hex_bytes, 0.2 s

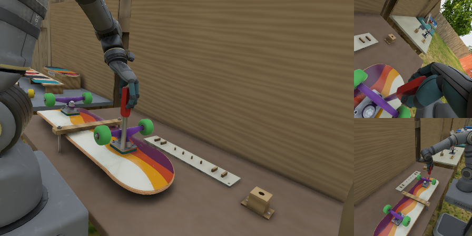R -126 143 585, -1 100 1, 70 1 -71, 29, tips 12 18 104, 18 59 105, 4 60 105. Base. Camera 377, 4 28 96, 99 -14 0

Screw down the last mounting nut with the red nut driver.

7FF7EA7D27DE7F12ED8708007D27FF80082F800800822800800800800
